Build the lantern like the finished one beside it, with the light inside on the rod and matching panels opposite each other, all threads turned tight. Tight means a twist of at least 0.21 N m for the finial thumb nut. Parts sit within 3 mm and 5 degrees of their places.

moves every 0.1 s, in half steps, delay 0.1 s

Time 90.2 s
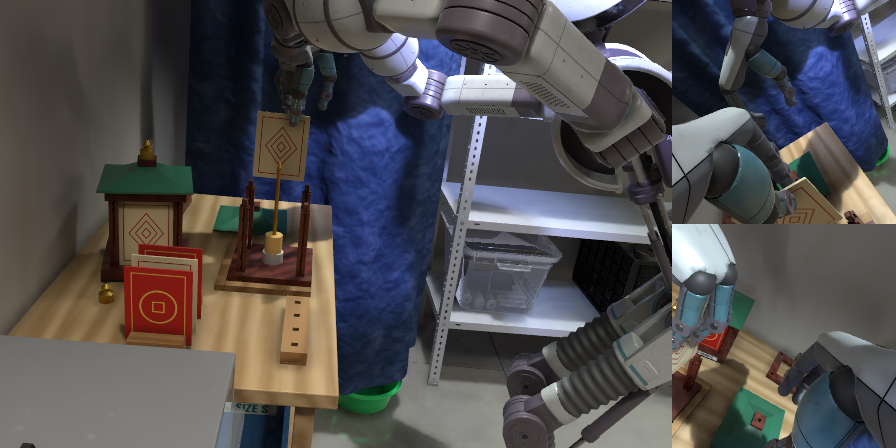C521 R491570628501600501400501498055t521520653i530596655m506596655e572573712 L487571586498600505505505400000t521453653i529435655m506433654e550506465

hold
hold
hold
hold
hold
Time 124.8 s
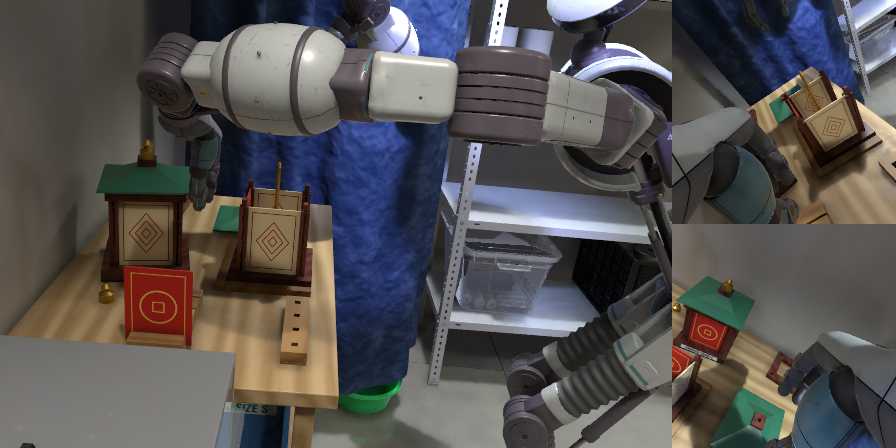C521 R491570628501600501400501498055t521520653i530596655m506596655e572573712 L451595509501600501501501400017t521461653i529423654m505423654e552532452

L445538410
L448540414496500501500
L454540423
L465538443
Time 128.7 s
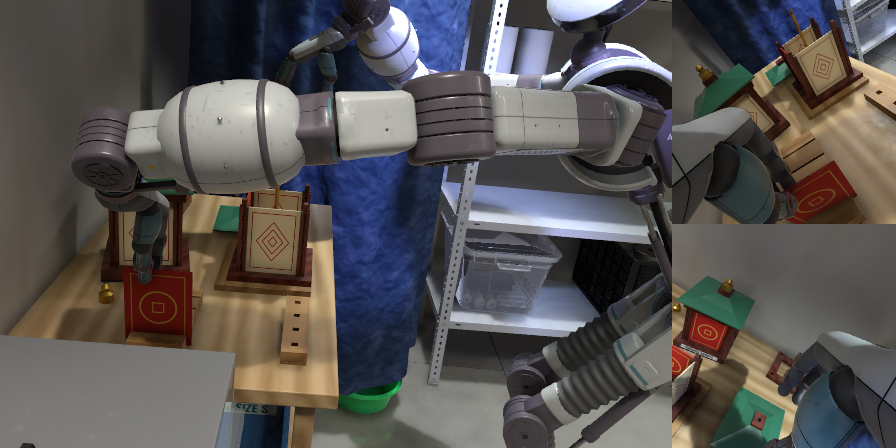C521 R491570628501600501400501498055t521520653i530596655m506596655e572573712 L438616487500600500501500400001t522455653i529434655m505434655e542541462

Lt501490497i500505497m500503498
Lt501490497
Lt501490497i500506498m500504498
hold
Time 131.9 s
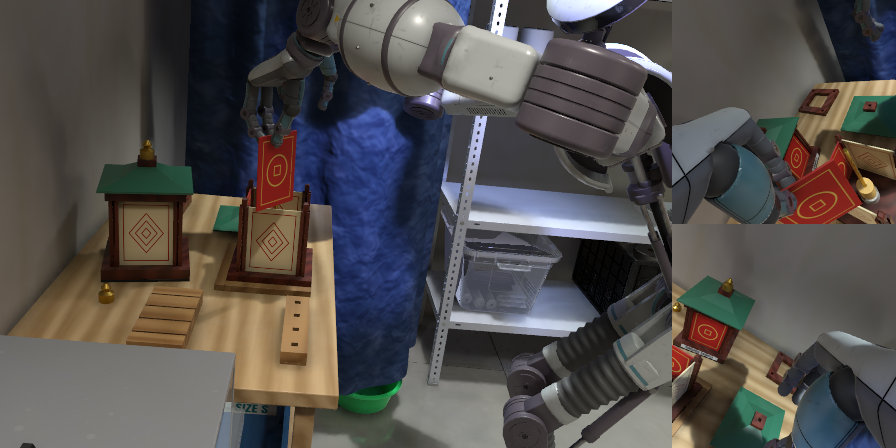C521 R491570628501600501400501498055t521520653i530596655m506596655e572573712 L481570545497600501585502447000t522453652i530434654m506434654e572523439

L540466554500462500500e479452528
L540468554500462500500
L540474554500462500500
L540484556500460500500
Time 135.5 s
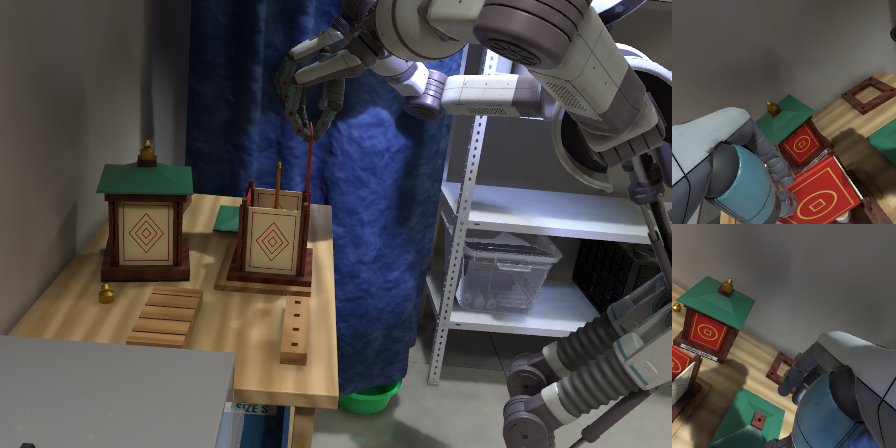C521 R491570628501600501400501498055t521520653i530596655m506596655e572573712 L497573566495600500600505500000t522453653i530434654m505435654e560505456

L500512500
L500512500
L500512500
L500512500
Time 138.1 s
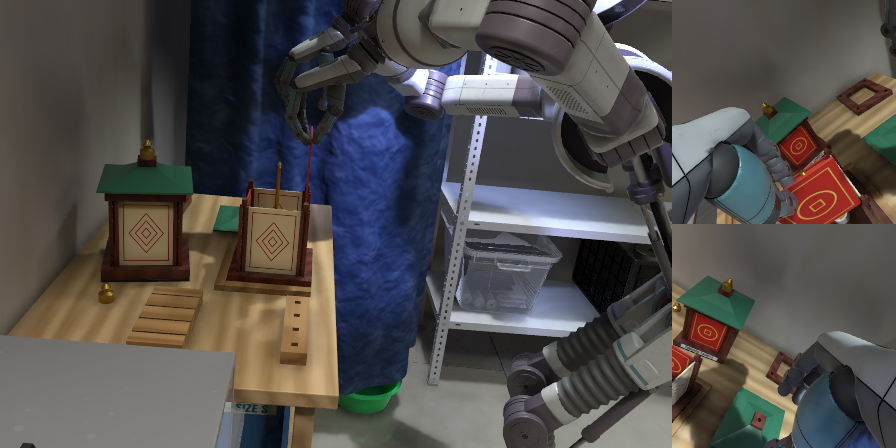C521 R491570628501600501400501498055t521520653i530596655m506596655e572573712 L497575566493600501600507495000t522453653i530434654m505435654e561507454

L500514502
L500512500
L500512500
L500510500
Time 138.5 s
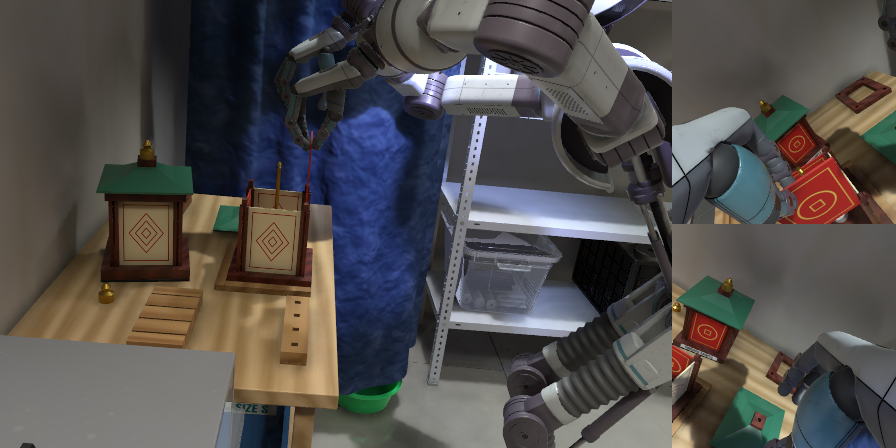C521 R491570628501600501400501498055t521520653i530596655m506596655e572573712 L497578566493600501600507495000t522453653i530434654m505435654e560507454

L500508500
hold
hold
Lt500490497
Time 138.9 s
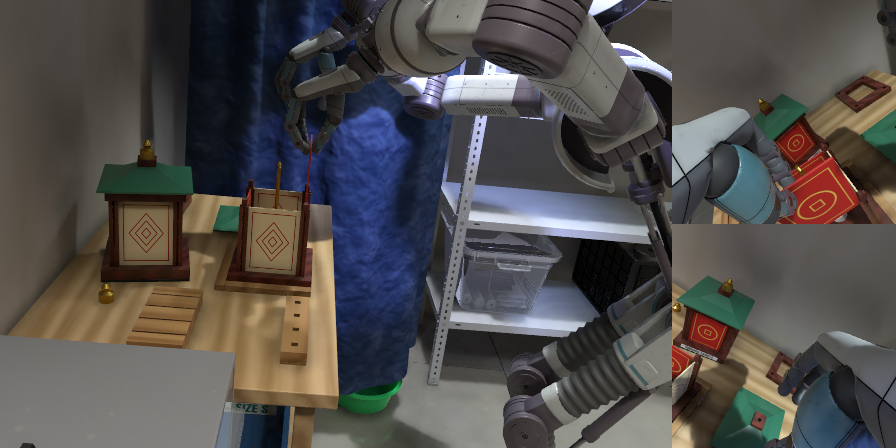C521 R491570628501600501400501498055t521520653i530596655m506596655e572573712 L497579566493600501600507495000t522453653i530434654m505435654e560508454

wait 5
L500522500
L500546500
L500570500
L500580500e478532504
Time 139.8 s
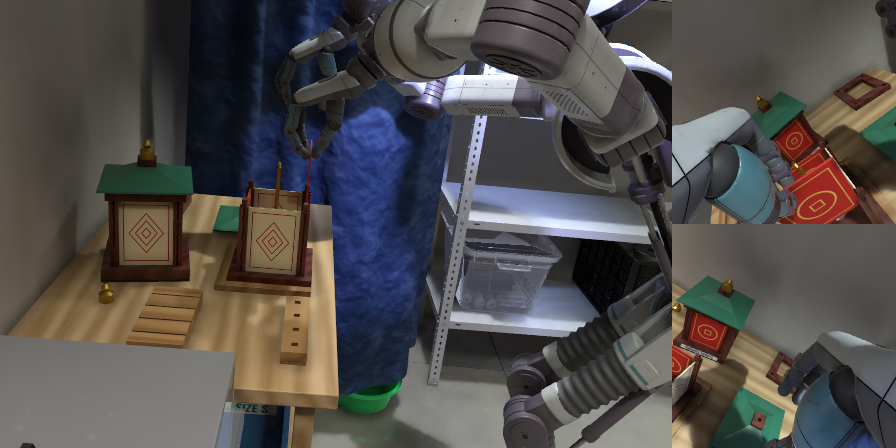C521 R491570628501600501400501498055t521520653i530596655m506596655e572573712 L497585566493600501600507495000t522453653i530434654m505435654e558510455

L500588500
L500588498
L500578500
L502564502
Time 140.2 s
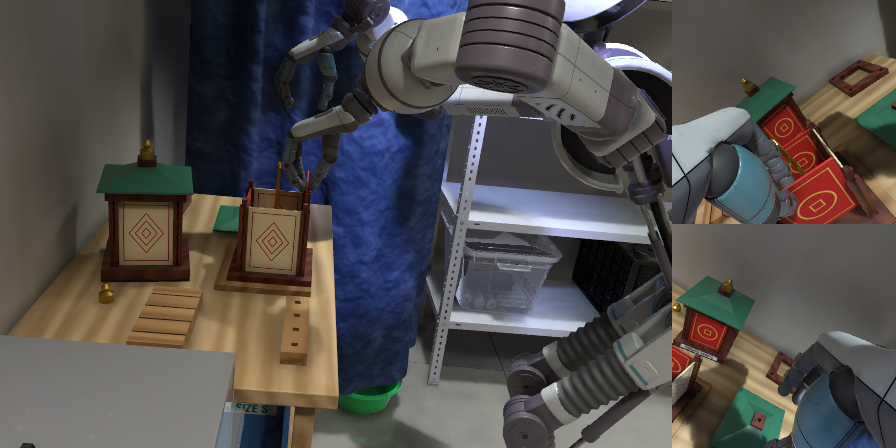C521 R491570628501600501400501498055t521520653i530596655m506596655e572573712 L497603566493600501600507495000t522453653i530434654m505435654e553516457

L502546500
L500528500t500492498i499505499m501503499
L500512500t500497499i500502499m500501499
L500504500t500501500i500500499m499500500
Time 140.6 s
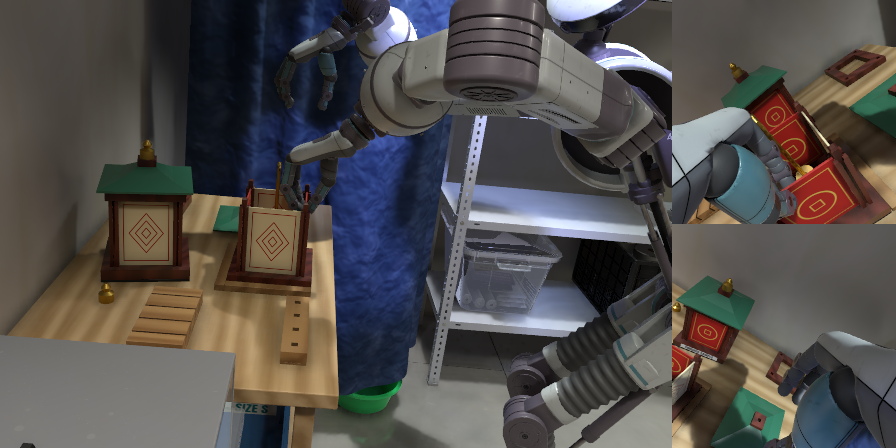C521 R491570628501600501400501498055t521520653i530596655m506596655e572573712 L497611566493600501600507495000t522453653i530434655m506435654e551518458

Li500499500m500499500
Lt500501500i500499500m500499500
Li500499500m500498500
Lt500503500i500497500m500497500
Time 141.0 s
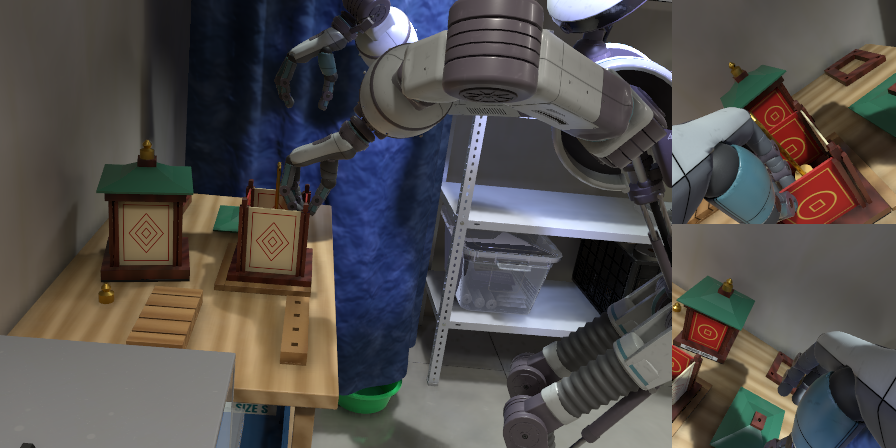C521 R491570628501600501400501498055t521520653i530596655m506596655e572573712 L497611566493600501600507495002t522455653i530432654m505433654e551518458

Lt500506500i500493500m500493500
Lt500505500m500493500
Lt500502500
Lm501497500
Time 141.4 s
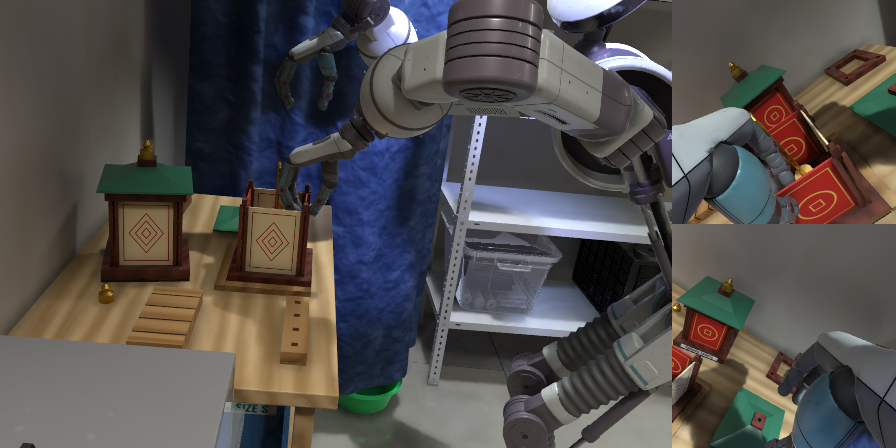C521 R491570628501600501400501498055t521520653i530596655m506596655e572573712 L497612566493600501600507495014t522460653i530425654m505425654e551518458

hold
L500496500
L500474500
L500446500
L500414500500498498500
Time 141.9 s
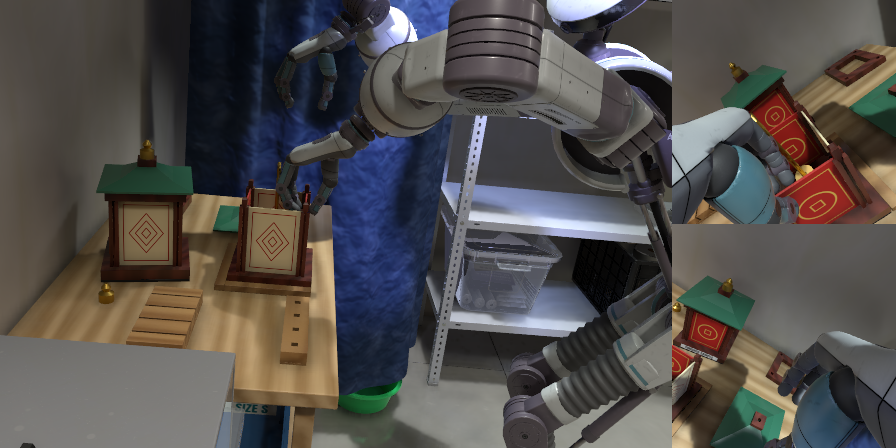C521 R491570628501600501400501498055t521520653i530596655m506596655e572573712 L497608566493600501600507495015t522460653i530425654m506424654e553516457

L500394498e530466486
L498386486499498496500e539474477
L497394470499498496500t500502500i500497500m500498500e545486466
L495420436499496496500t500506500i500493500m500494500e557516445
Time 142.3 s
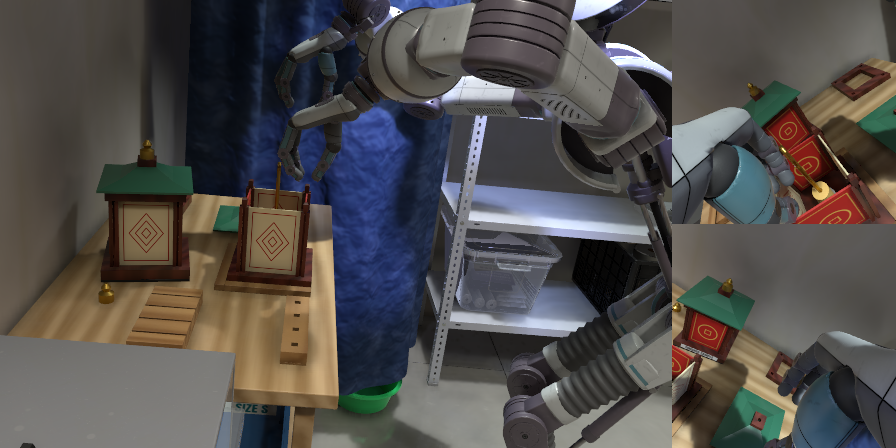C521 R491570628501600501400501498055t521520653i530596655m506596655e572573712 L497587564495600501600505497015t522460653i530425654m506424654e560511452

L492450408t500509500i500491500m500491500e567550429
L492488388499498496500t500511500i500489500m500490500e573580420
L491506382499498496500t500511500i500489500m500489500e570600426
L491518384499496496500t500511500i500489500m500489500
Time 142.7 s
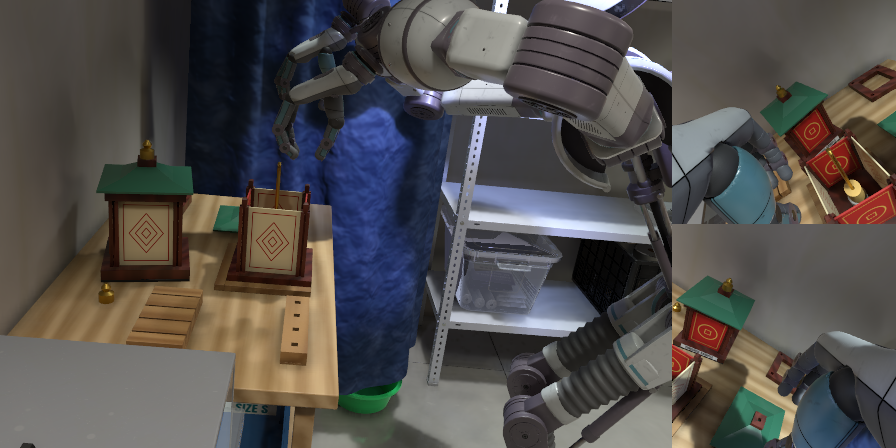C521 R491570627501600501400501498055t521520653i530596655m506596655e572573712 L495579542497600501600503499039t522472653i530412654m506412654e575526437

L492520386497496496500t500510500i500490500m500490500
L492522390t500507500
L491524396498498498500
L494526420498498498500
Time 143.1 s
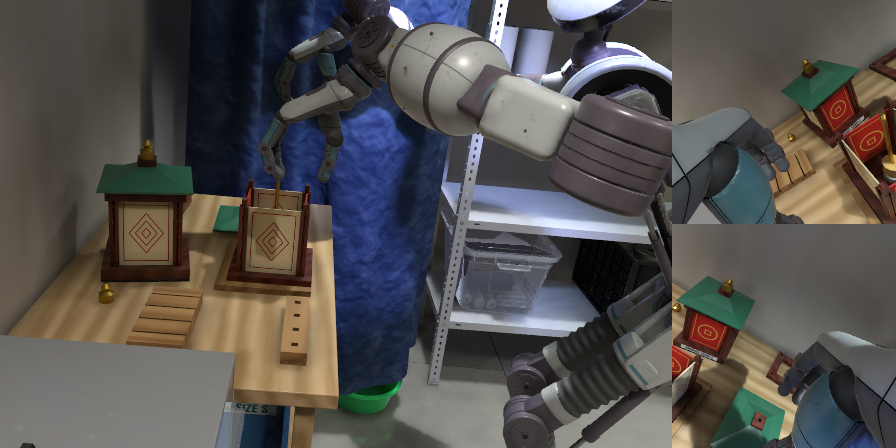C521 R491570628501600501400501498055t521520653i530596655m506596655e573573712 L494583522499600500600501500058t521481653i530402654m506403654e589549427

L495526450498498498500
L498516480
hold
hold
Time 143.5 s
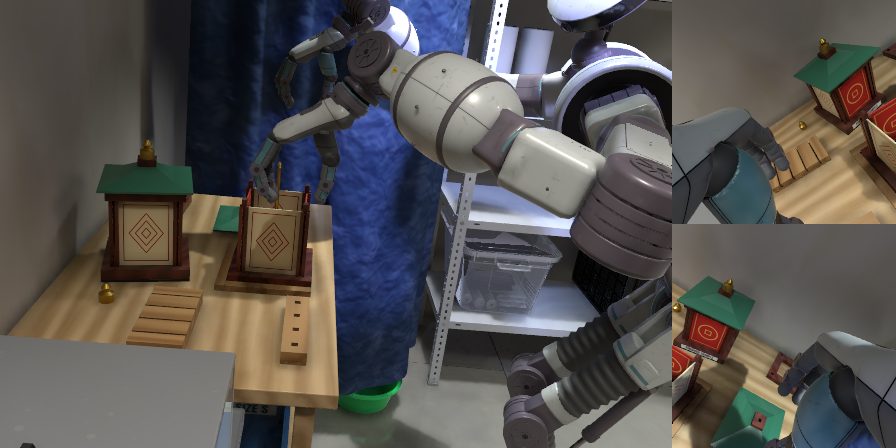C521 R491570628501600501400501498055t521520653i530596655m506596655e573573712 L493587513500600500600500501059t521482653i530402654m506402654e592556426

L500500500
hold
hold
hold
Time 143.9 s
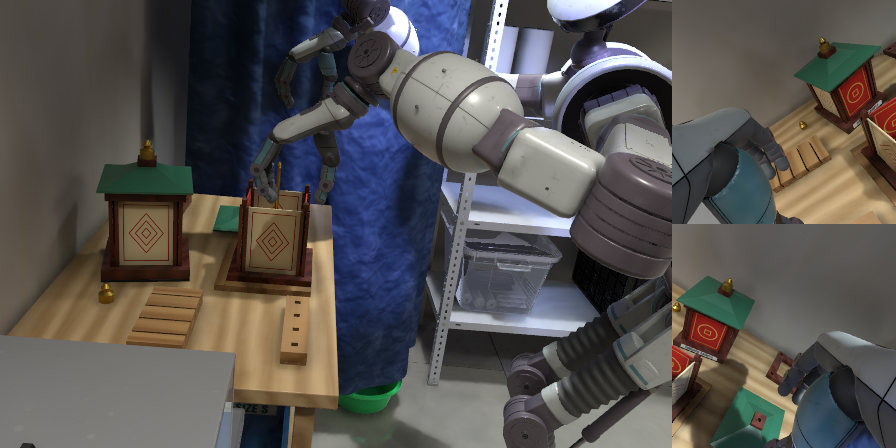C521 R491570628501600501400501498055t521520653i530596655m506596655e573573712 L493587513500600499600500501059t521482653i530402654m506402654e592556426

hold
B502500500
B505500500
B508500500
B509500500
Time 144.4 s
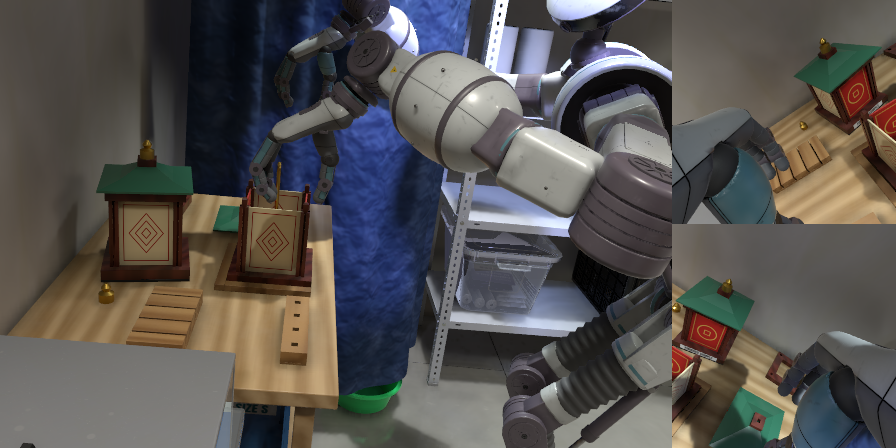C521 R490570628500600501400500498055t521520653i530596655m506596655e571573712 L492587513500600499600500501059t521482653i530402654m506402654e591556427

B510500500
B510500500
B509500500
B507500500
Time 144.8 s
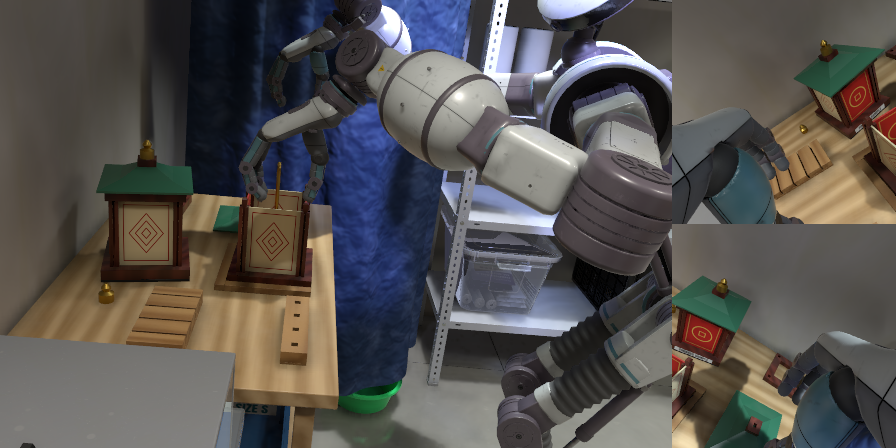C521 R485570629501600501400501498055t521520653i530596655m506596655e567573713 L488587515500600499600500501059t521482653i530402654m506402654e587556428

B504500500
hold
B501500500
hold
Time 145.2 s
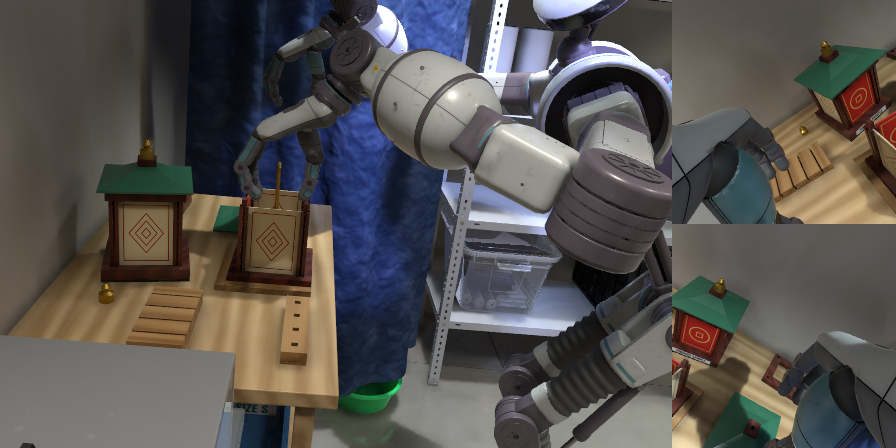C521 R484570630501600501400501498055t521520653i530596655m506596655e566573714 L487587515500600499600500501059t521482653i530402654m506402654e586556428

hold
B501500500
hold
B502500500
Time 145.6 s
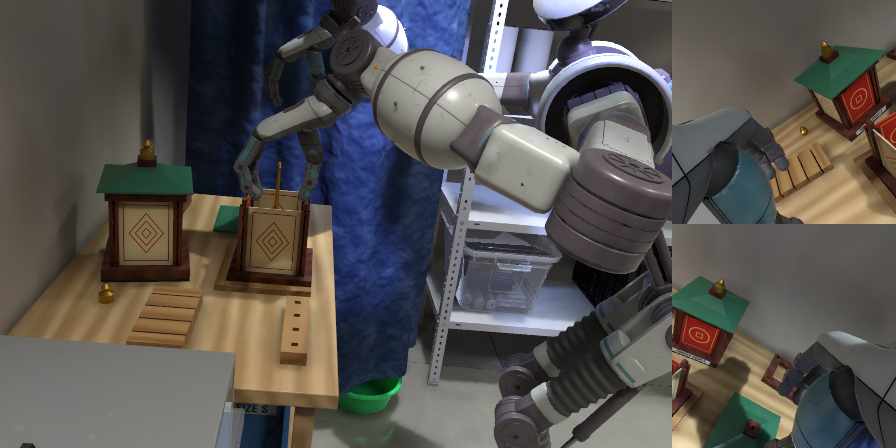C521 R484570630501600501400501498055t521520653i530596655m506596655e566573714 L486587515500600499600500501059t521482653i530402654m506402654e585556428

B503500500
B503500500
B503500500
L500500500 B504500500
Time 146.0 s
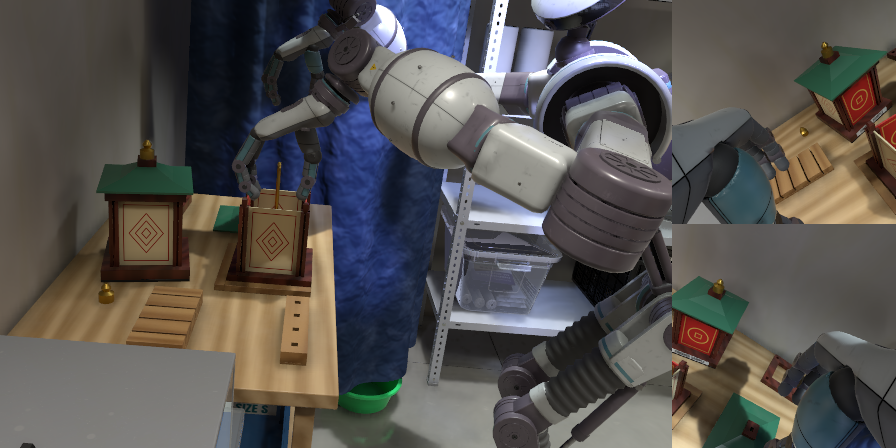C521 R483570630501600501400501498055t521520653i530596655m506596655e565573714 L485587516500600499600500501059t521482653i530402654m506402654e584556429

B504500500
B504500500
B504500500
B505500500
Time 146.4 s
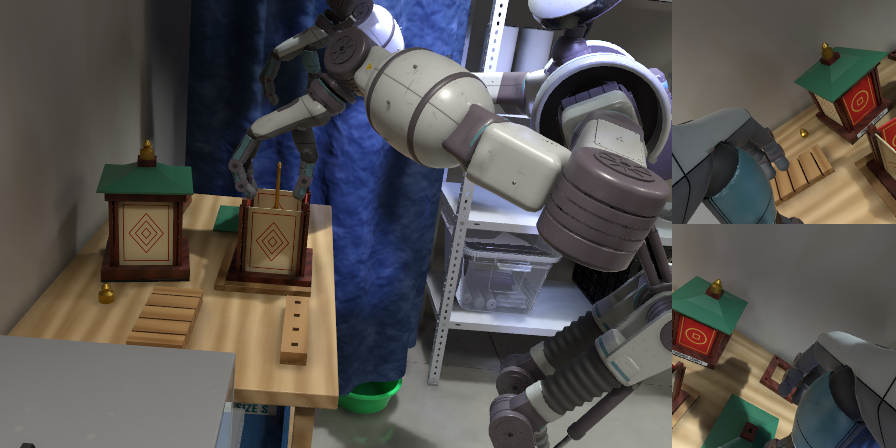C521 R481570631501600501400501498055t521520653i530596655m506596655e563573715 L484587516500600499600500501059t521482653i530402654m506402654e583556429

B505500500
B505500500
B505500500
B505500500
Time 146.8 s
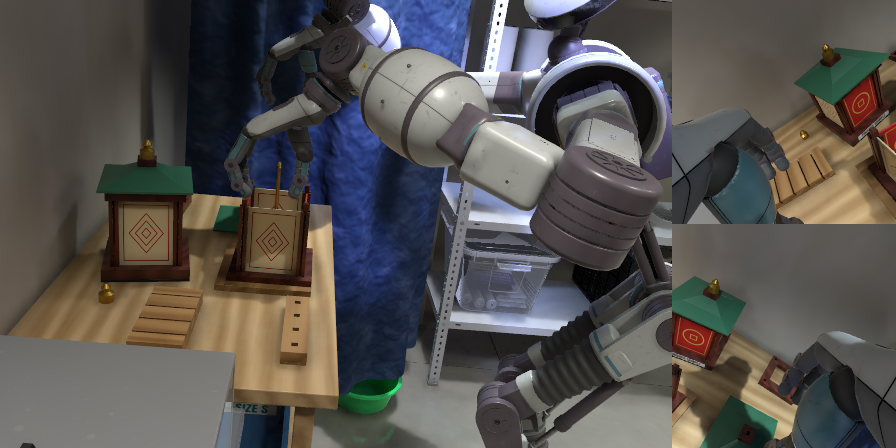C521 R479570631501600501400501498055t521520653i530596655m506596655e561573715 L482587517500600499600500501059t521482653i530402654m506402654e581556430

B505500500
B506500500
B506500500
B506500500
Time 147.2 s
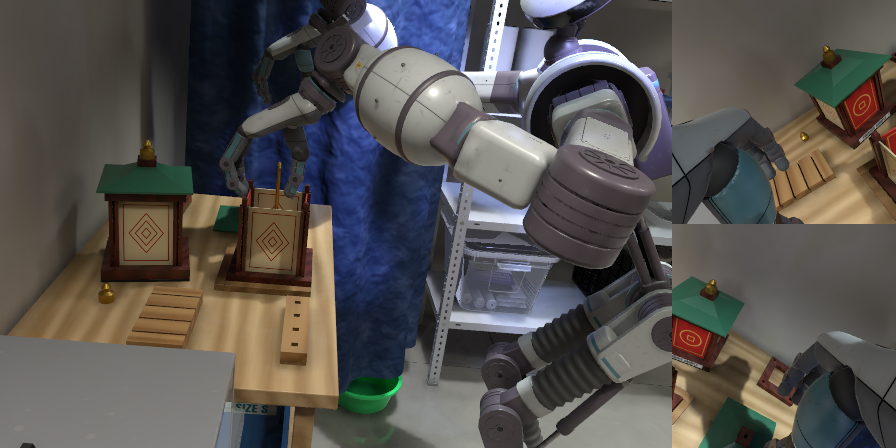C521 R477570632501600501400501498055t521520653i530596655m506596655e559573716 L480587517500600499600500501059t521482653i530402654m506402654e579556430

B506500500
B506500500
B506500500
B505500500
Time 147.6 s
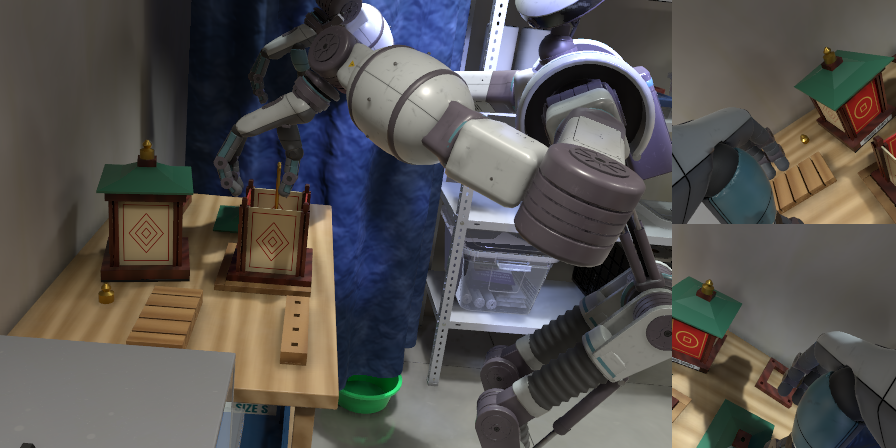C521 R475570633501600501400501498055t521520653i530596655m506596655e556573717 L477587518500600499600500501059t521482653i530402654m506402654e576556431

B505500500
B505500500
B506500500
B506500500
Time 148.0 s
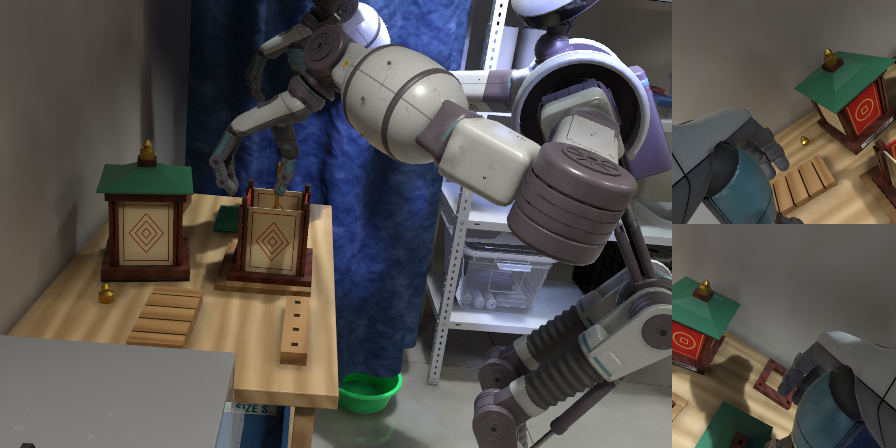C521 R473570633501600501400501498055t521520653i530596655m506596655e554573718 L476587519500600499600500501059t521482653i530402654m506402654e574556432

B505500500
B505500500
B505500500
B505500500
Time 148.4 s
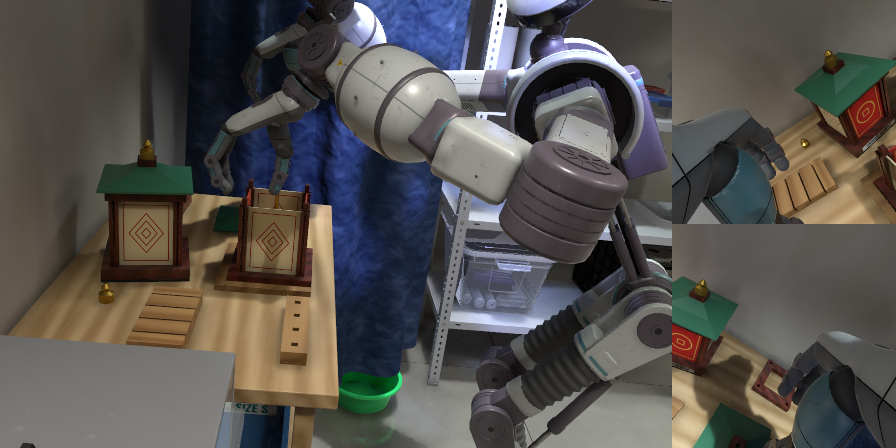C521 R471570634501600501400501498055t521520653i530596655m506596655e552573718 L473587519500600499600500501059t521482653i530402654m506402654e572556432

B504500500
B504500500
B503500500
B503500501
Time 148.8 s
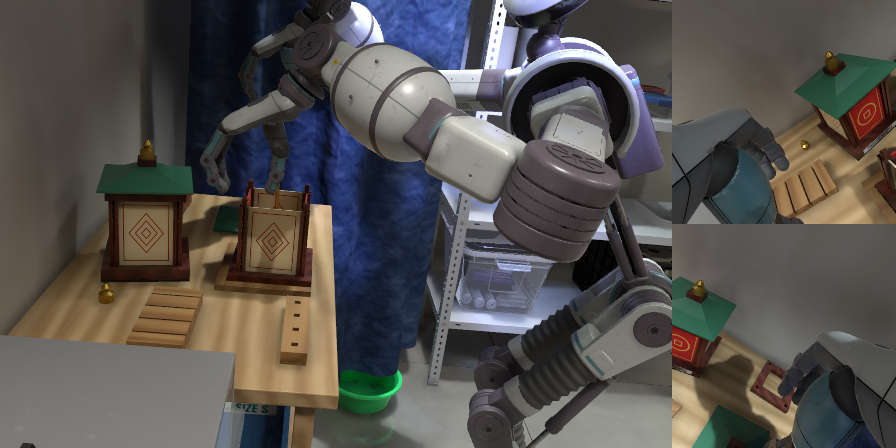C521 R469570635501600501400501498055t521520653i530596655m506596655e551573719 L472587520500600499600500501059t521482653i530402654m506402654e571556433

B503500500
hold
B502500500
B502500501
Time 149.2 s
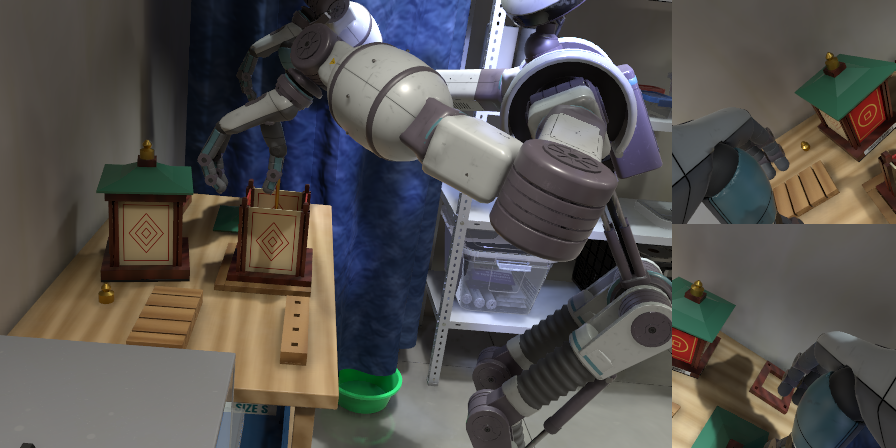C521 R468570635501600501400501498055t521520653i530596655m506596655e550573719 L471587520500600499600500501059t521482653i530402654m506402654e570556433

hold
B501500500
hold
hold
B502500500
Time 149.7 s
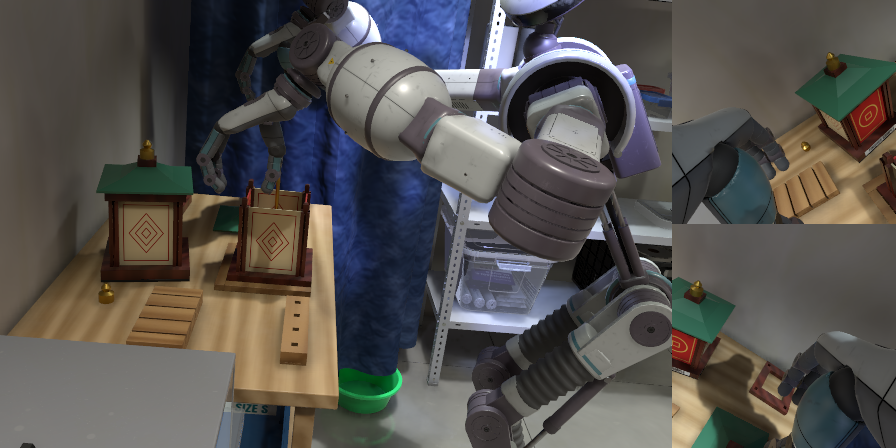C521 R468570635501600501400501498055t521520653i530596655m506596655e549573719 L470587520500600499600500501059t521482653i530402654m506402654e569556433

B503500500
hold
B501500500
B501500500
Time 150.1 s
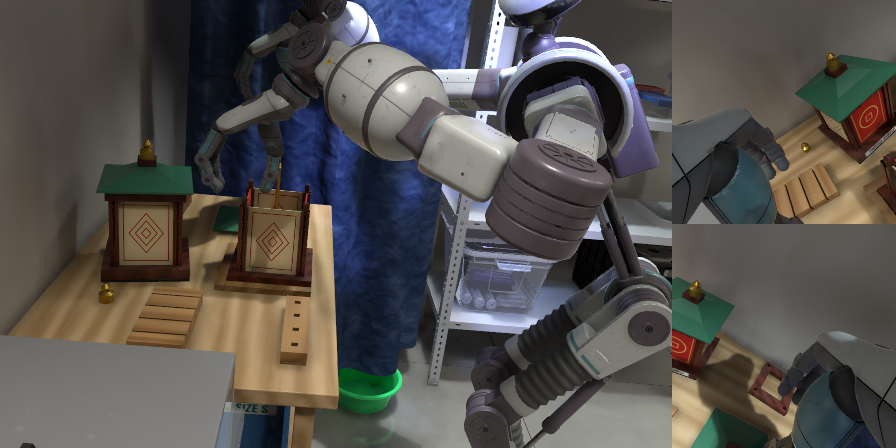C521 R467571635501600501400501498055t521520653i530596655m506596655e548573719 L469587521500600499600500501059t521482653i530402654m506402654e569556434

hold
B502500500
hold
B503500500
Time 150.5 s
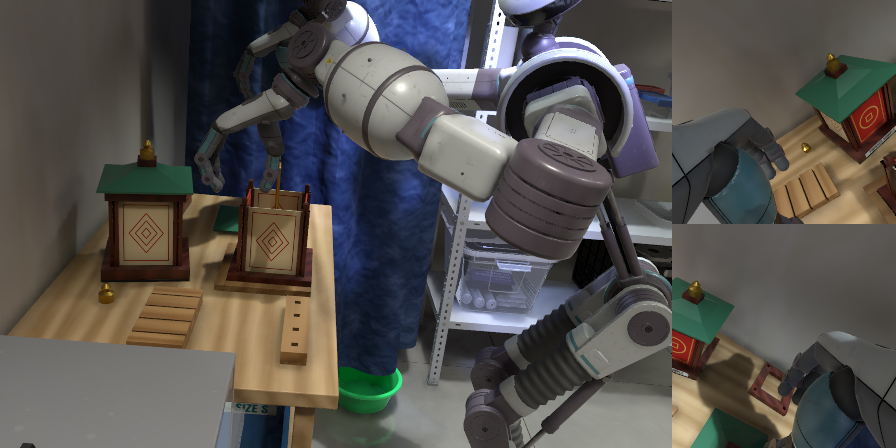C521 R466570635501600501400501498055t521520653i530596655m506596655e548573719 L469587521500600499600500501059t521482653i530402654m506402654e568556434

B503500500
B504500500
B504500500
B504500500
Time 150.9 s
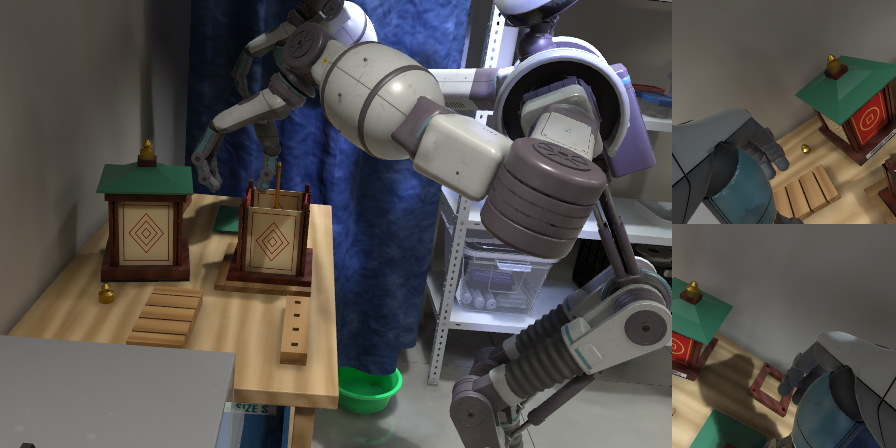C521 R465570636501600501400501498055t521520653i530596655m506596655e546573720 L468587521500600499600500501059t521482653i530402654m506402654e567556434

B504500500
B505500500
B505500500
B505500500
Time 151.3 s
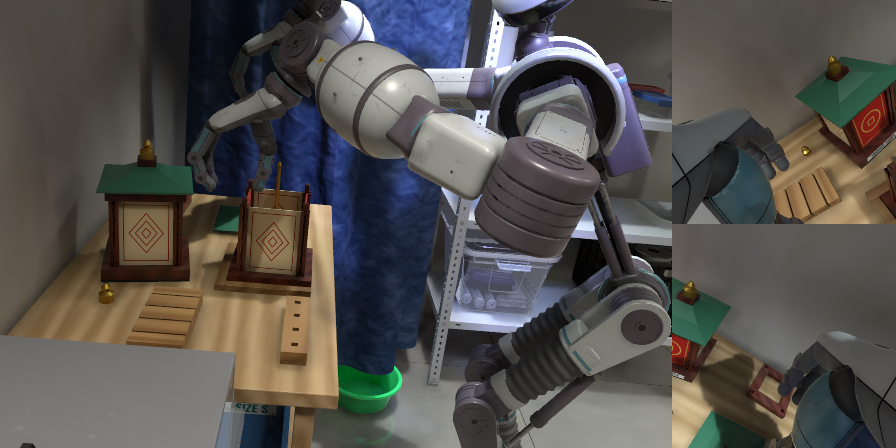C521 R463570636501600501400501498055t521520653i530596655m506596655e545573720 L466587522500600499600500501059t521482653i530402654m506402654e565556435

B505500500
B506500500
B506500500
B506500500
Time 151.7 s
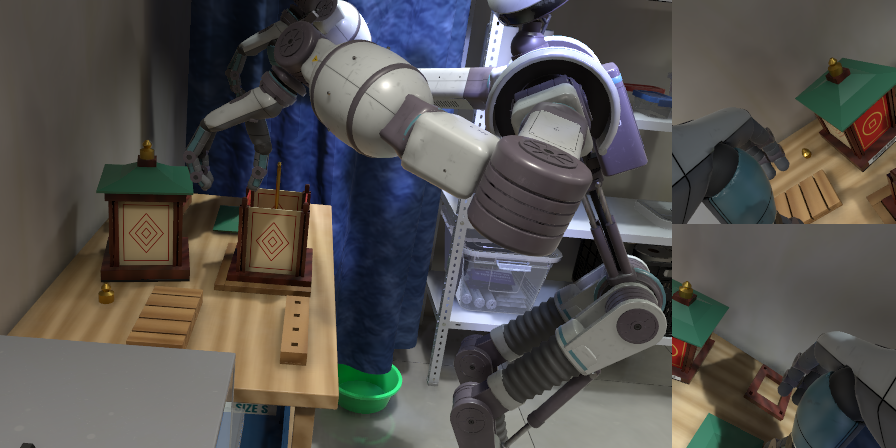C521 R461570637501600501400501498055t521520653i530596655m506596655e542573721 L464587522500600499600500501059t521482653i530402654m506402654e563556435

B506500500
B506500500
B505500500
B505500500
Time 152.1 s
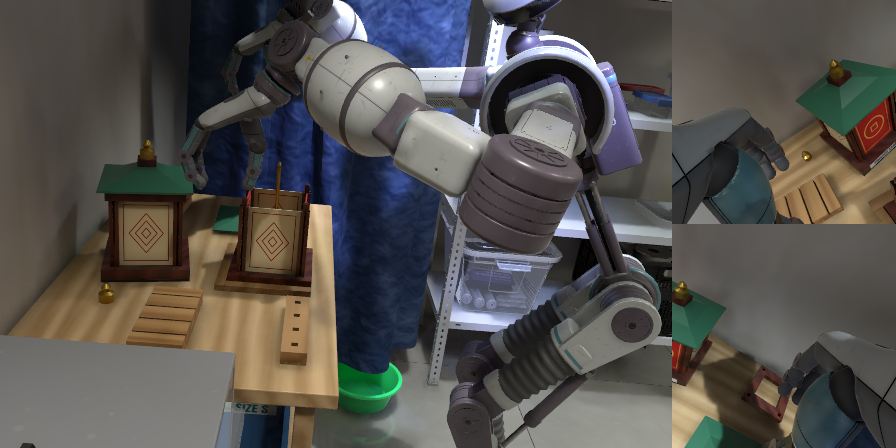C521 R459570638501600501400501498055t521520653i530596655m506596655e540573722 L461587523500600499600500501059t521482653i530402654m506402654e560556436

B505500500
B505500500
B505500500
B505500500
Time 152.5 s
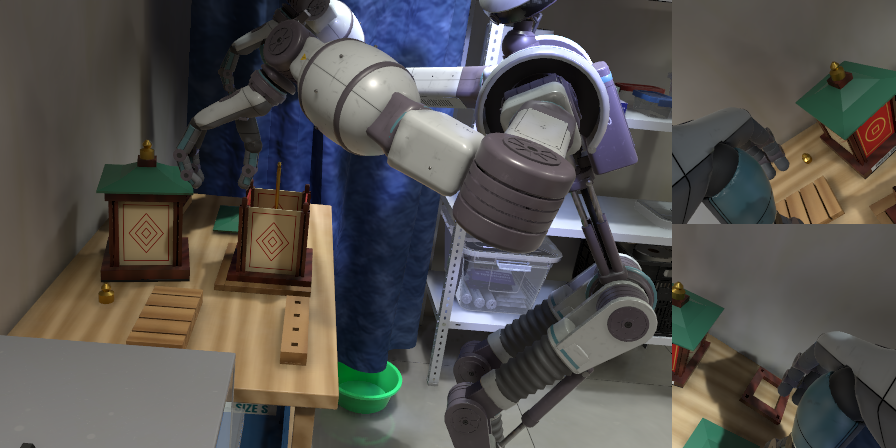C521 R457570638501600501400501498055t521520653i530596655m506596655e538573722 L460587524500600499600500501059t521482653i530402654m506402654e559556437

B505500500
B504500500
B504500500
B503500500
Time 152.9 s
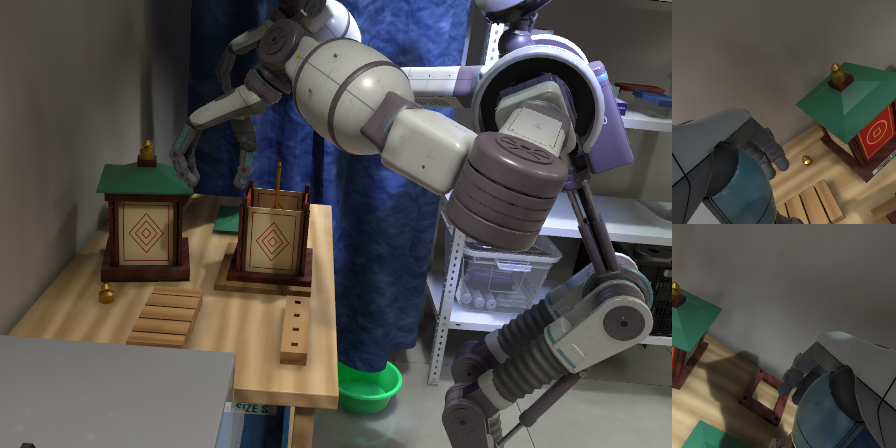C521 R455570639501600501400501498055t521520653i530596655m506596655e537573723 L458587524500600499600500501059t521482653i530402654m506402654e557556437

B503500500
hold
B502500500
hold
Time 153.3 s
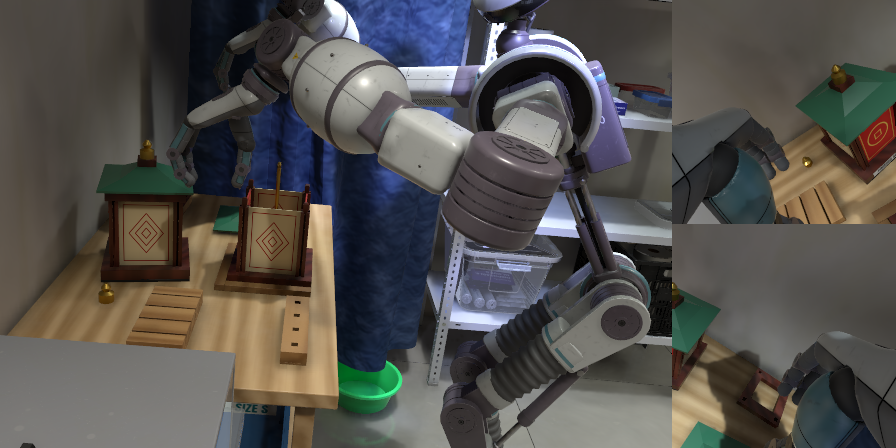C521 R454570639501600501400501498055t521520653i530596655m506596655e536573723 L457587525500600499600500501059t521482653i530402654m506402654e556556438

B501500500
hold
hold
hold
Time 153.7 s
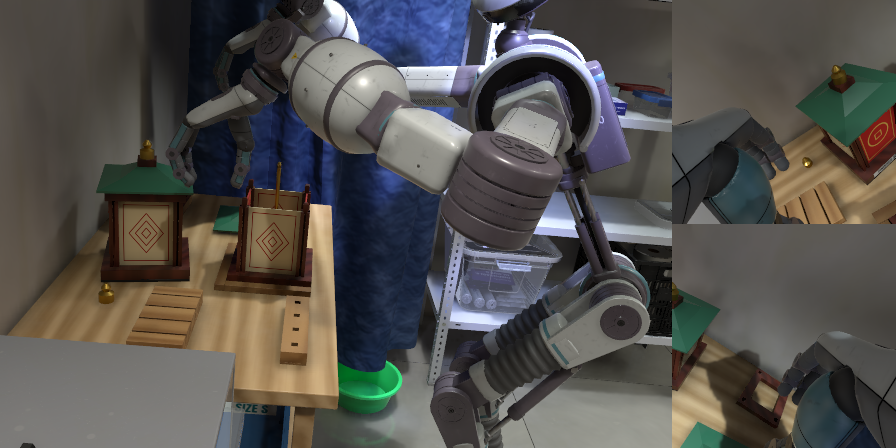C521 R454570639501600501400501498055t521520653i530596655m506596655e535573723 L457587525500600499600500501059t521482653i530402654m506402654e556556438

hold
hold
hold
hold
